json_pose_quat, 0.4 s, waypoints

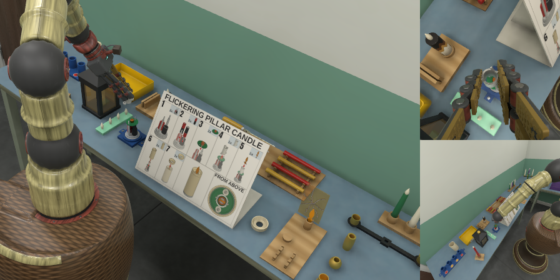R 547 94 219, 25 -48 -84, -95 -30 -11, 22. Base. Camera -626 -565 1183, 73 21 -66, 35 -93 9
{"arm": {"position": [0.547, 0.094, 0.219], "rotation": [0.122, 0.764, -0.579, 0.257], "gripper": 0.022}, "base": [0.000, 0.000, 0.000]}

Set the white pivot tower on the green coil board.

{"arm": {"position": [0.538, 0.114, 0.155], "rotation": [0.154, 0.808, -0.512, 0.248], "gripper": 0.018}}
